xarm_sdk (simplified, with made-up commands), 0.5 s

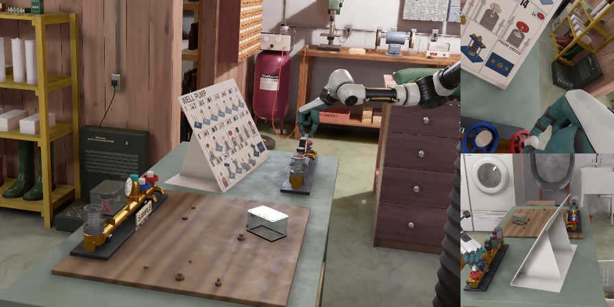R 428 -574 976, 0 0 -100, 70 -71 0, 4, tips 16 33 124, 16 59 125, 7 45 63, -10 43 56, -22 42 51. Base. Camera 1159 1343 1482, -22 -93 -28, -98 22 4
arm.set_servo_cartesian([427.7, -573.7, 976.0, 179.9, 0.0, 44.4])
arm.set_gripper_position(33)
arm.move_thumb(16.4, 33.1, 123.9)
arm.move_index(16.4, 58.8, 125.3)
arm.move_middle(6.5, 44.8, 62.9)
arm.move_ring(-10.3, 42.8, 55.7)
arm.move_little(-21.8, 41.7, 50.9)
base.move(0.0, 0.0, 0.0)

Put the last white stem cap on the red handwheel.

arm.set_servo_cartesian([428.1, -573.7, 964.6, 179.9, 0.0, 44.4])
arm.set_gripper_position(0)
arm.move_thumb(18.0, 49.2, 118.8)
arm.move_index(18.6, 43.4, 119.5)
arm.move_middle(6.5, 44.3, 63.1)
arm.move_ring(-10.5, 43.2, 55.5)
arm.move_little(-21.2, 41.1, 51.4)
base.move(0.2, 0.1, 0.0)
